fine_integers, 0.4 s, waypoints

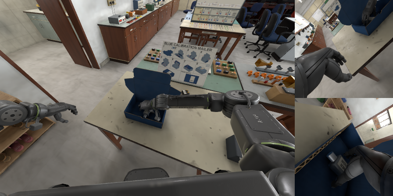R 489 -26 25, 23 -10 -97, 38 92 0, 81, tips 13 -8 104, 18 86 105, 4 86 105, -11 86 102, -24 86 87. L 399 363 151, 0 0 -100, -87 50 0, 36, tips 13 -15 104, 18 -64 105, 3 -64 105, -10 -65 102, -23 -66 92. Base. Head -4 50. Camera 130 -4 591, 64 -5 -77, -7 -100 0
48889,-2551,2516,5612,28416,-734,8060,1264,-751,10418,1808,8617,10526,373,8561,10533,-1070,8630,10173,-2350,8569,8698,39942,36316,15143,15746,-27176,17,3620,1276,-1507,10427,1765,-6404,10529,330,-6371,10512,-1050,-6468,10231,-2305,-6627,9187,0,0,0,-693,8721

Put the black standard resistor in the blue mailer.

48420,-3579,10863,5611,28414,-734,8033,1274,-681,10389,1815,8636,10525,380,8538,10518,-1065,8651,10169,-2344,8588,8688,39980,36381,15092,15659,-27225,-86,3681,1287,-1514,10428,1768,-6387,10527,314,-6336,10515,-1045,-6452,10228,-2298,-6613,9188,27,-59,7,-694,8719
